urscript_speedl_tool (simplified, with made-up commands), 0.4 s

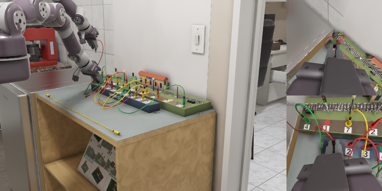R -233 352 1560, 40 73 55, 81 0 -59, 10. L -271 184 1677, 22 75 63, 95 0 -33, 9. Base. Camera 408, 0 27 96, 100 1 0

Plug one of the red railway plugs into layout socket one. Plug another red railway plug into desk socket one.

right: speedl(in_tool([0.014, -0.003, -0.008, -0.01, 0.01, -0.01]), a=5)
right: rq_move(201)
left: speedl(in_tool([0.000, 0.001, 0.002, 0.00, 0.00, 0.00]), a=5)
left: rq_move(255)
set_base([0.000, 0.000, 0.000])
